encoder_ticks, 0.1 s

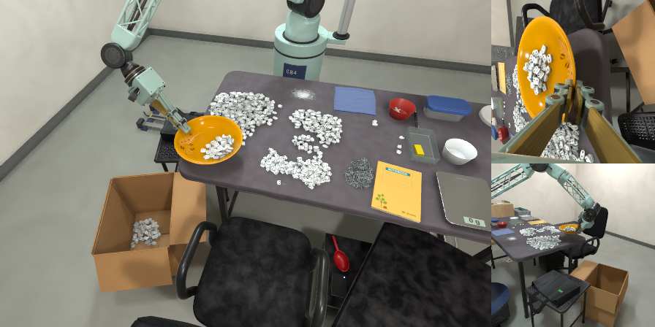R joints 38 56 78 43 73 -46, 828 -346 825, 18 68 -71, -19 -69 -70, 5. Torso joints 8. Base. Camera 1520 101 1561, -61 -18 -77, -26 97 -2
2481,2688,2931,2533,2878,1527,5,8,0,0,2048

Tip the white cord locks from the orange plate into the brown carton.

2483,2691,2928,2537,2885,1524,0,8,0,-13,2048
